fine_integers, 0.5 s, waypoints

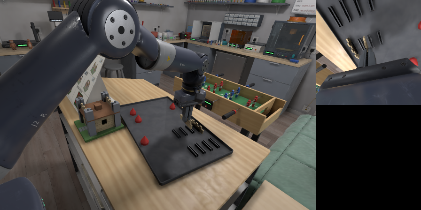R 681 71 64, 1 0 -100, -96 27 -1, 3. Base. Camera 238 -267 429, 56 66 -50, 78 -62 6
68143,7112,6374,-19029,24969,-105,347,0,0,0

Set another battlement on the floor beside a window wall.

56871,14505,12103,-11161,29363,-34,46,1,-3,0
